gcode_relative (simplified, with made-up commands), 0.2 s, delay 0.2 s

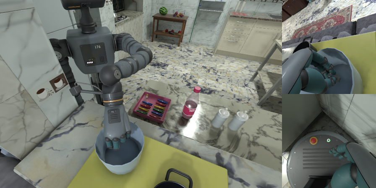R 75 -62 482, -42 62 -66, 68 -26 -68, 96, tips 15 -12 123, 21 106 124, 4 106 125, -13 107 122, -28 104 102. L 608 -9 1074, 0 0 -100, -99 17 0, 0, tips 15 -38 124, 24 -56 126, 7 -51 125, -10 -42 58, -21 -41 52. Camera 838 -12 1487, -69 28 -67, 36 93 2

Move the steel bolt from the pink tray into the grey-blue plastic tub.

T2 G91 G1 X3.0 Y-0.9 Z-15.6
